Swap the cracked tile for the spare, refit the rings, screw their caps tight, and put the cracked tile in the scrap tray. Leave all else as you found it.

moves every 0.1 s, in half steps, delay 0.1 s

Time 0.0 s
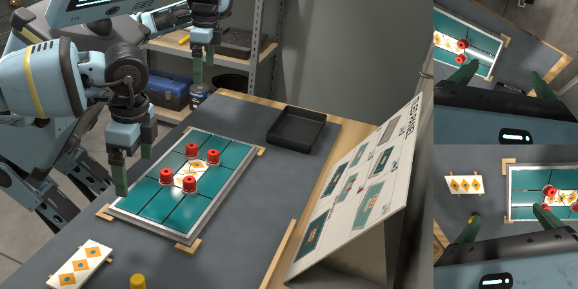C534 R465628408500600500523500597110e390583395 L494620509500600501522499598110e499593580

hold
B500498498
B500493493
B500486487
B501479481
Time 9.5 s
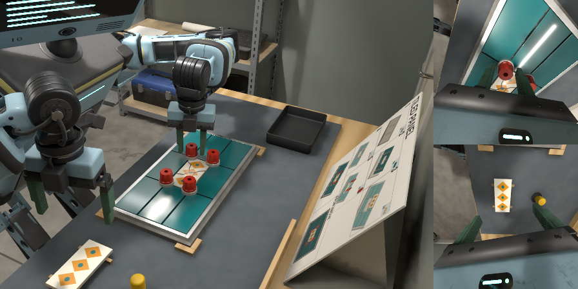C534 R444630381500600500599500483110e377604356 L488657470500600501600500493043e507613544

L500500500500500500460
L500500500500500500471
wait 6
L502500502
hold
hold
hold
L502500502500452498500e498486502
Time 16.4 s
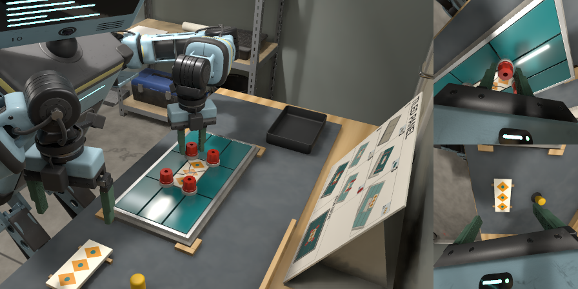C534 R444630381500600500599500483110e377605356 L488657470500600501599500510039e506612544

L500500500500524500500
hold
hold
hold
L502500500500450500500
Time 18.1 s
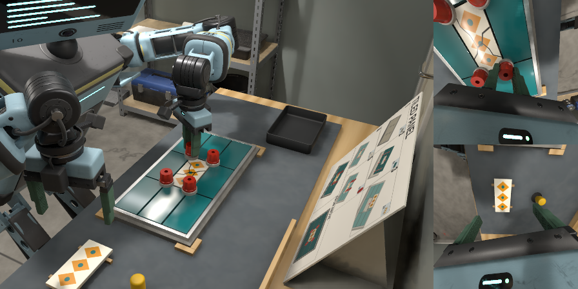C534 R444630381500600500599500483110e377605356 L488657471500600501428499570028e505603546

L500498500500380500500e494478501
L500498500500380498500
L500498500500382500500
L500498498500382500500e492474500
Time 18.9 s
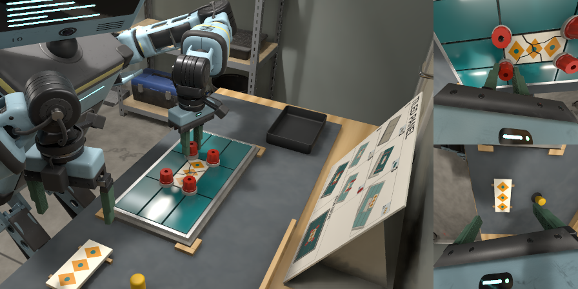C534 R444630381500600500599500483110e377604356 L488656471500600501448501415028e502594546

L500498498500382498500
L500498498500380500500e485466497
L500498498500380500500
L500498498500382498500
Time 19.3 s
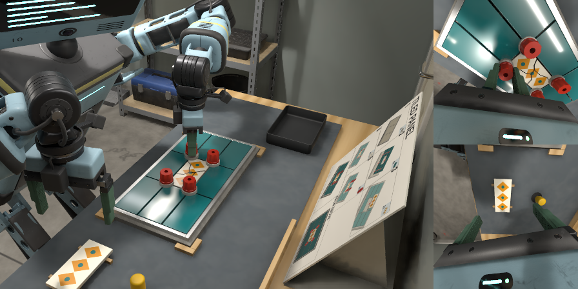C534 R444630381500600500599500483110e377604356 L488656471500600501534501406028e499587546

L500498498500390500514
L500498498500430500511
L498500498500474500500
hold
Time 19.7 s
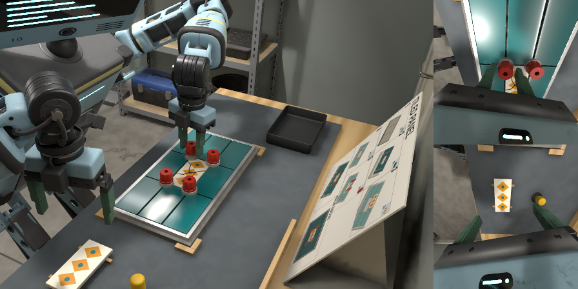C534 R444630381500600500599500483110e377604356 L488656470500600501583501444039e497584545

L500500502500508500500
L500500502500550498500
L500500500500594498500e510520500
L500500500502614500500
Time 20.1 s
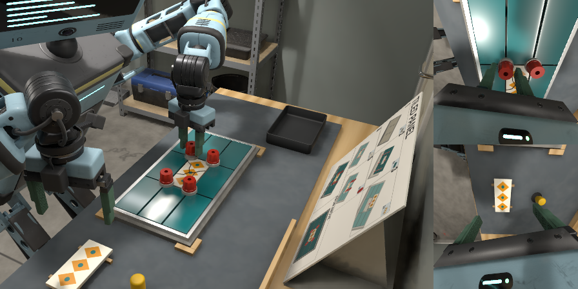C534 R444630381500600500599500483110e377604356 L488656471500600500559500419039e499586545

L502500500502620500500
L502502500500620500500e511524502
L502500500500618500500
L500500502500620500500
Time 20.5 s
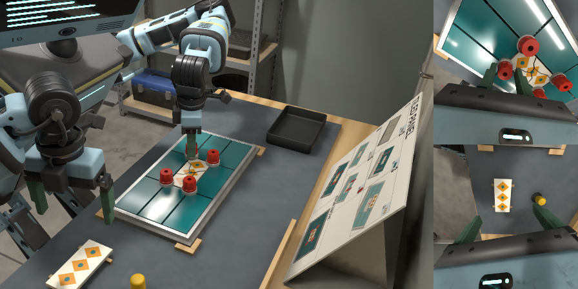C534 R444630381500600500599500483110e377604356 L488656470500600501485501401039e501592546

L500500500500620500500
L500500500502618500500
L500500500502618500500e506516499
L500502500500620500500
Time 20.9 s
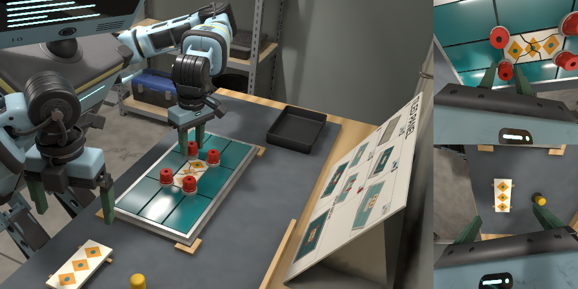C534 R444630381500600500599500483110e377604356 L488656470500600501414501450039e503597546

L500500500500618500500
L500500500500618500500
L500500500500620500500e504516499
L500500502500620500500
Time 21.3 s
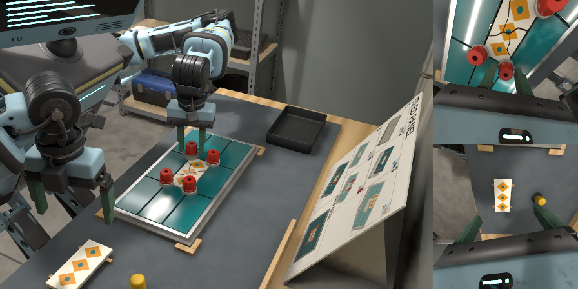C534 R444630381500600500599500483110e377604356 L488656470500600500407500536039e504602546

L500500502502618500500
L500502500502620500500
L500500500500620500500e504516497
L500500500500618500500
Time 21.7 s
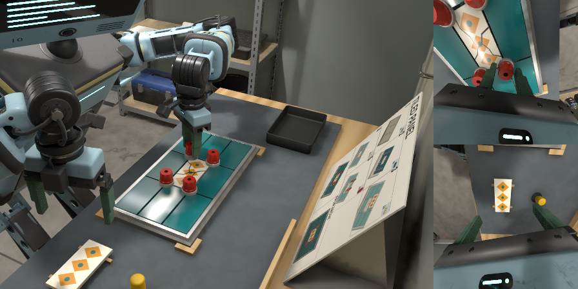C534 R444630381500600500599500483110e377604356 L488656470500600501470499595039e505606545

L500500500502618500500
L500502500502620500500e501512496
Re500502500 L502500500500620502500
L500500500500620502500
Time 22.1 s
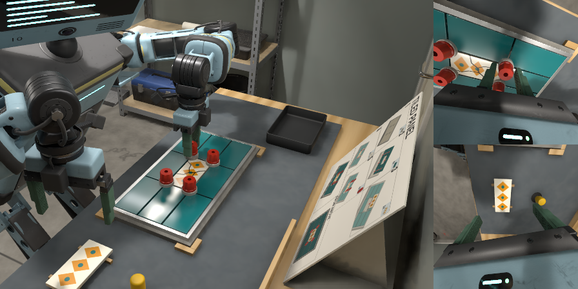C534 R444631381500600500599500483110e378605356 L488657471500600501555499584039e506609545

L500498500500620500500
L500504502502618500500
L500500500500612500461
L500500500500570500500
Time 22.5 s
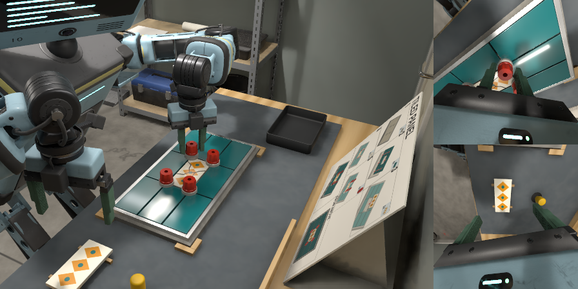C534 R444630381500600500599500483110e377604356 L488656471500600501599500511038e507613544

L500500500500526500500
hold
hold
hold
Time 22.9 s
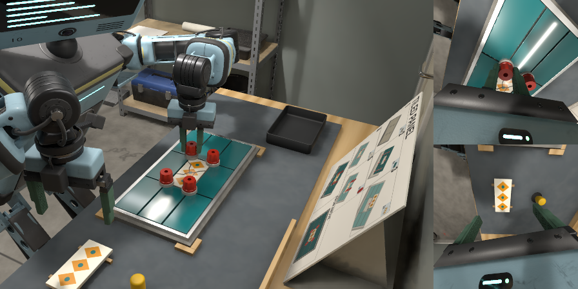C534 R444630381500600500599500483110e377604356 L488656470499600501599501489028e507613544

L502500500500450498500e500484502
L502500500500400498500
L502500500500380498500
L502500500500378498500
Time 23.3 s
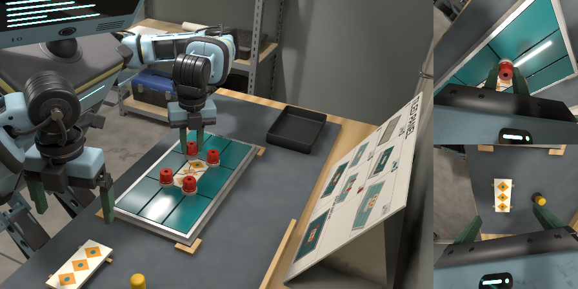C534 R444630381500600500599500483110e377604356 L488656471500600501589500546028e506611545

L502500500500380498500e496478503
L502500500500378498500
L502500500500378500500
L502500500500380500500
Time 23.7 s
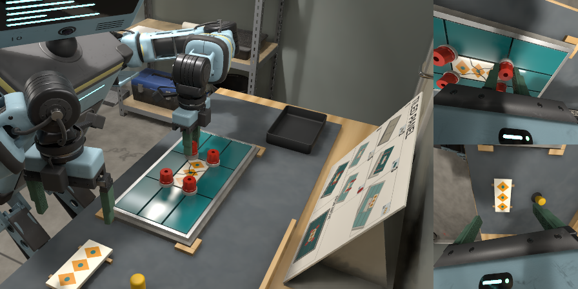C534 R444630381500600500599500483110e377604356 L488656471500600501520500598028e506608545

L502500500500380498500e494476501
L502498500500378500500
L502498500500380500500
L502498500500382500500
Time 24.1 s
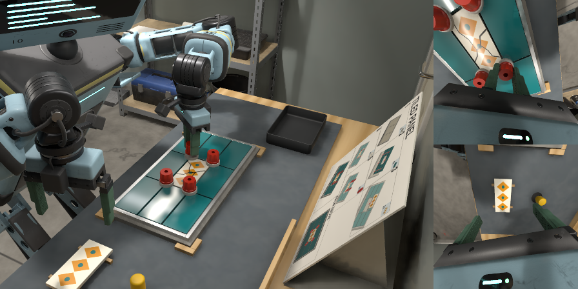C534 R444630381500600500599500483110e377605356 L488656471500600501428499569028e505604546

L500498500500380500500e494476501
L500498500500380500500
L500498500500380500500
L500498500500380500500
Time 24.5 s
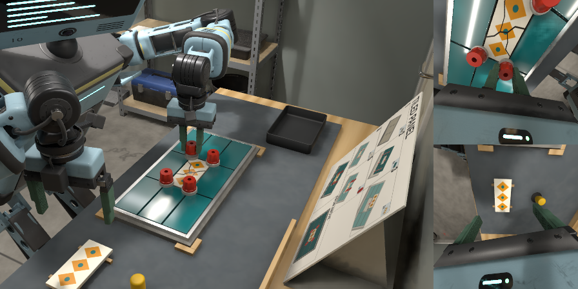C534 R444630381500600500599500483110e377604356 L488656471500600501400500498028e504600546

L500498500500380500500e492474500
L500498500500380500500
L500498498500380500500
L500498498500382500500e489472498
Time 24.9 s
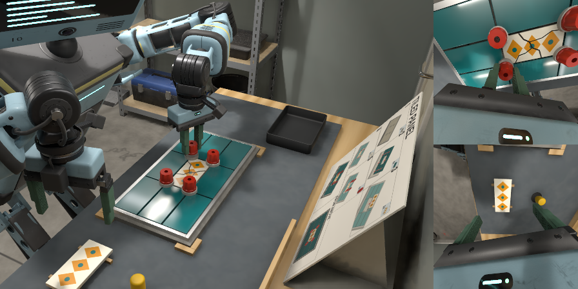C534 R444630381500600500599500483110e377604356 L488656471500600501439501421028e502595546

L500498498500382500500
L500498498500380500500
L500498498500380500500
L498498498500380500500e485468497
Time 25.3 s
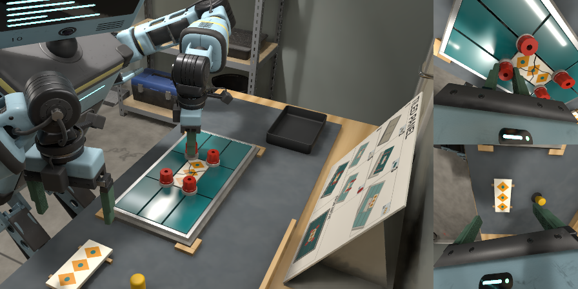C534 R444630381500600500599500483110e377604356 L488656471500600501523501403028e500589546

L498500498500382500500
L498500498500388500514
L498500498500430500511
hold
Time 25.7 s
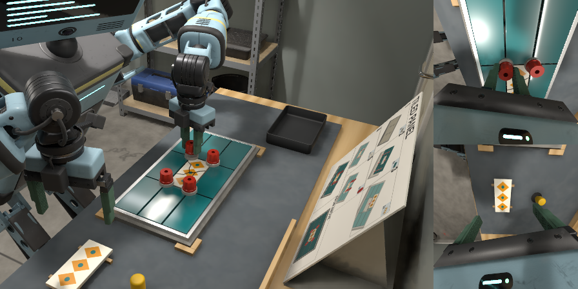C534 R444630381500600500599500483110e377604356 L488656471500600501583501444041e497584545

L500500500500496500500
L502500500500508500500
L502500500500550500500
L500500500500594500500e509518504
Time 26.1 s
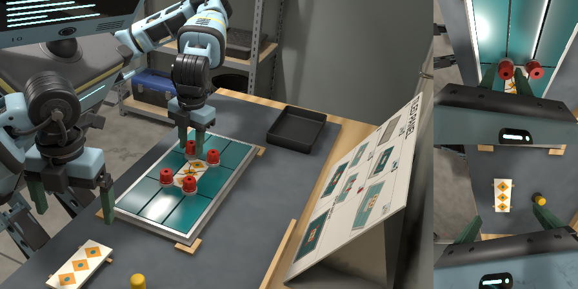C534 R444630381500600500599500483110e377604356 L488656470500600501575501433039e498585545

L500500500500616500500
L500500500500620500500
L500500500500620500500
L500500502500618500500e511524502
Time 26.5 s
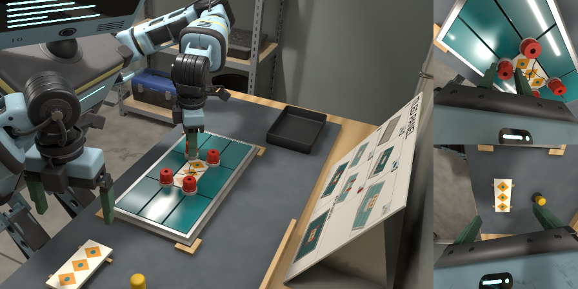C534 R444630381500600500599500483110e377604356 L488656470500600501497501400039e501591546

L500500502500620500500
L500500500500620500500
L500500500500618500500e508522498
L502500500500618500500
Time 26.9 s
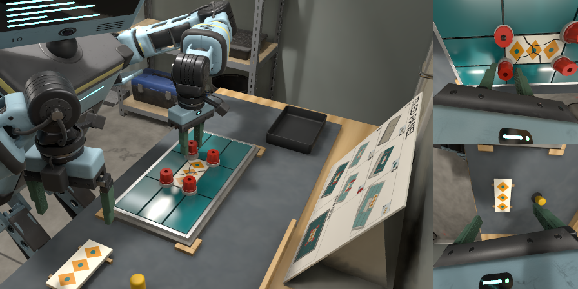C534 R444630381500600500599500483110e377604356 L488655471500600501420500440039e503596546

L500500500500620500500
L500502500500618500500e506520499
L500500500500618500500
L500500500500620500500
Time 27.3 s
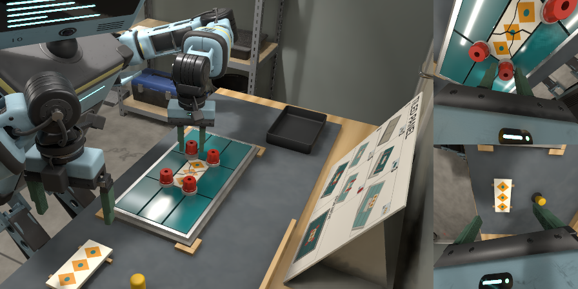C534 R444630381500600500599500483110e377604356 L488655470500600501403500525039e504601546

L500500502500618500500e504516501
L500502502500620500500
L500500500500620500500
L500500500502620500500e503514493
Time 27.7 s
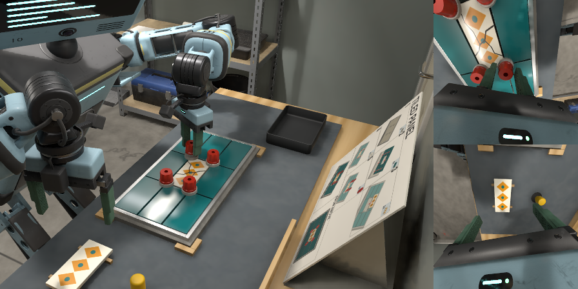C534 R444630381500600500599500483110e377604356 L488656471500600501458500591039e505605546

L502500498502618500500
L500500500500618500500
L500502500500620500500
L500500502500620500500e502512498
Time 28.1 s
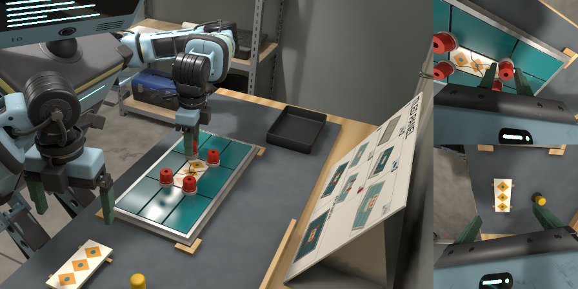C534 R444630381500600500599500483110e377604356 L488656471500600501544499590039e506609545

L500500500500620500500
L500500500500618500500
L500500500502620500500e501512496
L500500500502612500461
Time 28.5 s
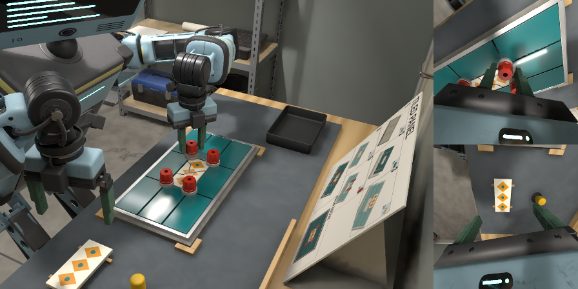C534 R444630381500600500599500483110e377604356 L488656471500600501598500522039e506612544

L500500500500570500500
L500502500500524500500
hold
hold
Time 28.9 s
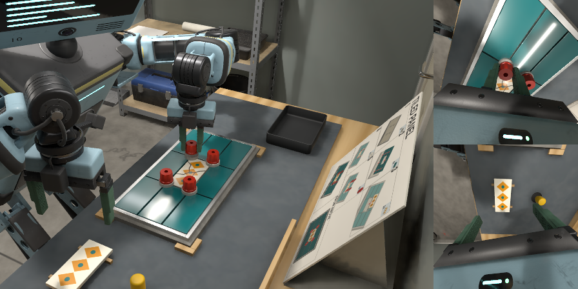C534 R444630381500600500599500483110e377604356 L488655470500600501600500491029e507613544

hold
L502500500500450500500
L502500500500402500500e500486502
L502500500500382500500
L502500500500380500500
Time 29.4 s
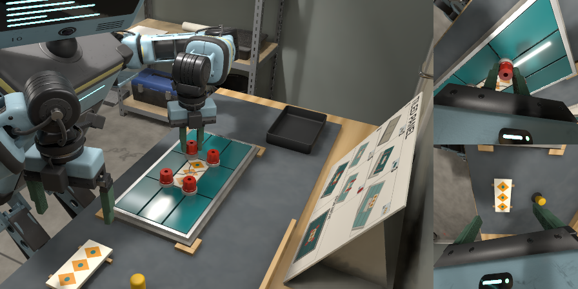C534 R444630381500600500599500483110e377604356 L488655470500600501589500546029e506611544

L502500500500378498500e496480503
L502500500500380498500
L502500500500380500500
L502500500500380500500e496480501
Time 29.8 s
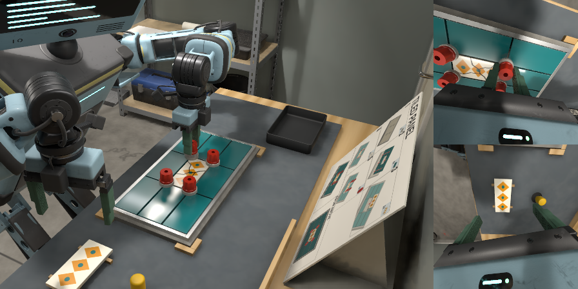C534 R444630381500600500599500483110e377605356 L488655471500600501520499598029e506608545

L502500500500380498500
L502500500500380498500
L502500500500380500500e495478503
L502500500500380500500
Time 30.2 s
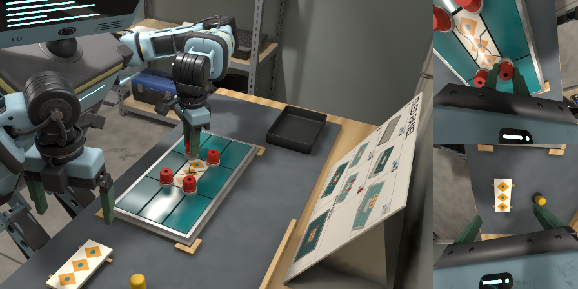C534 R444630381500600500599500483110e377604356 L488655471500600501436499577029e505603546

L500500500500380498500
L500500500500380498500
L500500500500382500500e494478501
L500500500500380500500
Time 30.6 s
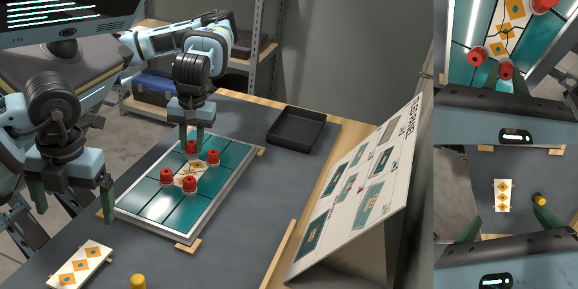C534 R444630381500600500599500483110e377604356 L488655471500600501400500498029e504599546

L500500500500380500500
L500500500500382500500e492478500
L500500498500382500500
L500500498500382500500
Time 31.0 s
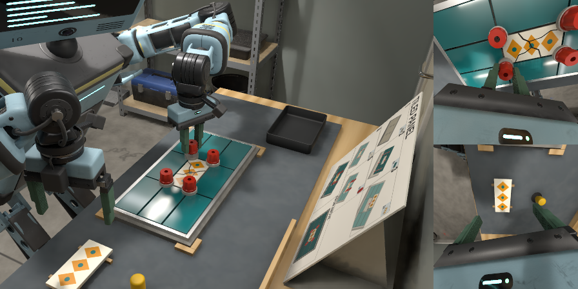C534 R444630381500600500599500483110e377604356 L488655471500600501438501421029e502595546

L500500498500380500500e487468498
L500500498500380500500
L500500498500380498500
L500500498500380500500
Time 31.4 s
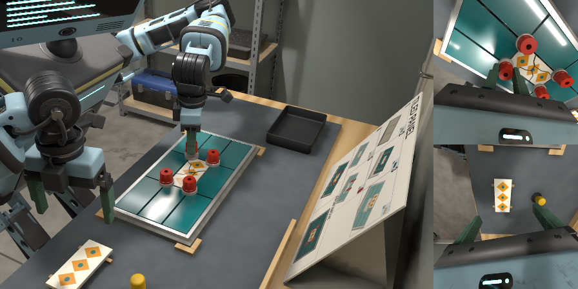C534 R444630381500600500599500483110e377604356 L488655471500600501523501403029e500588546

L498500498500382500500
L498500498500390500514e483468495
L498500498500432500510
L500500498500474500500
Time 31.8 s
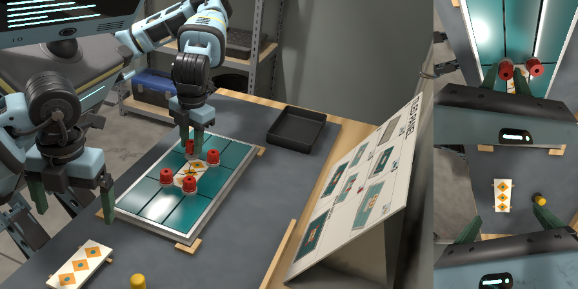C534 R444630381500600500599500483110e377604356 L488655471500600501582501443039e497583545

hold
L500500500500508500500
L500500500500552500500
L500500500500596500500
